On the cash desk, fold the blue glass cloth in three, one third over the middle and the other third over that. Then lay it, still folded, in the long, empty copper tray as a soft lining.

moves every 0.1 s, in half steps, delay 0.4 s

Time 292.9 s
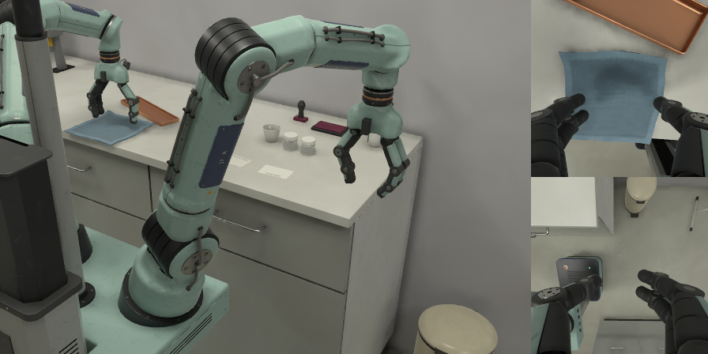C528 R558646527500600500583500444058t500459677i515539678m485539678e490565470 L385678695498600501592502462111t500568677i515434678m485436678e353586614

L488500486500474500500t500496500i500505500m500505500
L490500486500474500500t500493500i500505500m500504500
L492500486500472500500t500495500i500505500m500505500
L490500486498474500500t500493500i500505500m500504500
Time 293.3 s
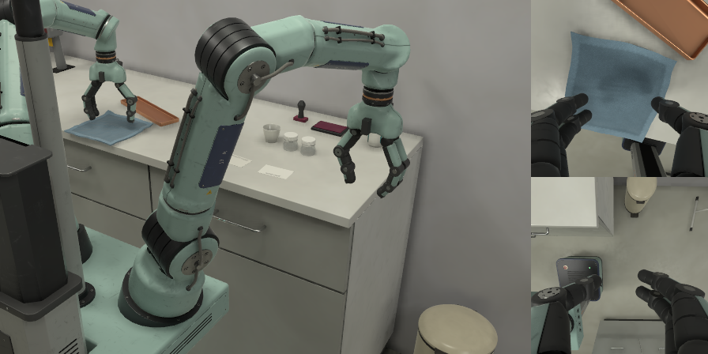C528 R558646527500600500583500444058t500459677i515539678m485539678e490565470 L383677692499600501598501480101t500564677i515439678m485441678e352583612

L490500488498474500500t500497500i500505500m500505500
L490500488500474500500t500494500i500505500m500505500
L490500486500474500500t500497500i500505500m500505500
L490500486500474500500t500496500i500505500m500505500
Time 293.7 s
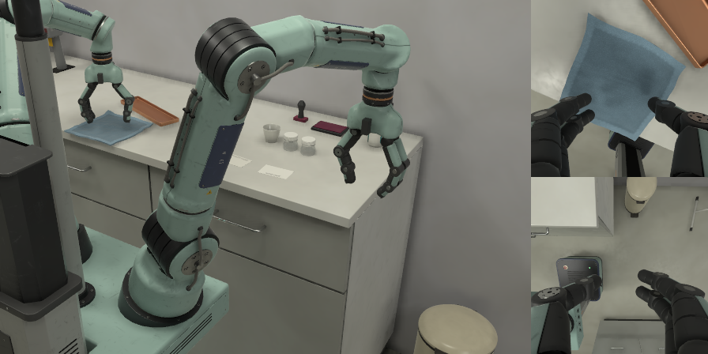C528 R558646527500600500583500444058t500459677i515539678m485539678e490565470 L381677689499600501600501500090t500558677i515445678m485446678e351581609

L490500486500474500500t500495500i500505500m500505500
L490500486500474500500i500505500m500505500
L490500486500474500500t500495500i500505500m500505500
L488502488500474500500t500495500i500505500m500504500
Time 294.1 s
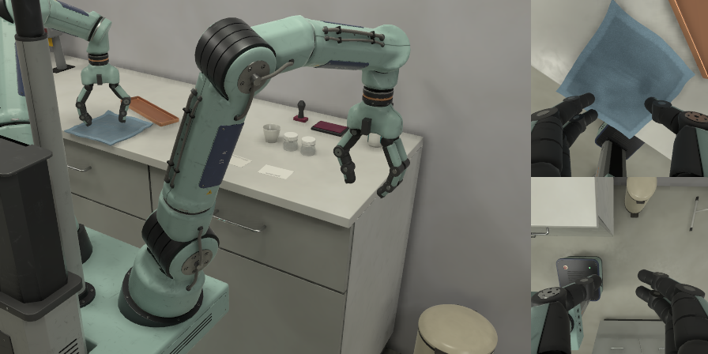C528 R558646527500600500583500444058t500459677i515539678m485539678e490565470 L379677686499600501599501517081t500553677i515450678m485451678e350580607

L488502488500474500500t500495500i500505500m500505500
L490502486500472498500t500495500i500505500m500505500
L490502486500472498500t500495500i500505500m500505500
L490502486500474500500t500495500i500505500m500504500
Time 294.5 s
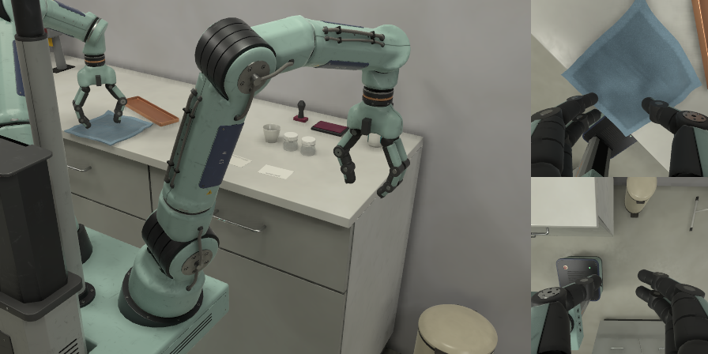C528 R558646526500600500583500444058t500459677i515539678m485539678e490565470 L377677683499600500592501538069t500548677i515456678m485457678e349578604

L490502486500474500500t500495500i500505500m500505500
L490502486500474500500t500495500i500505500m500505500
L490502486500474500500t500495500i500505500m500505500
L490502486500474500500t500495500i500505500m500504500
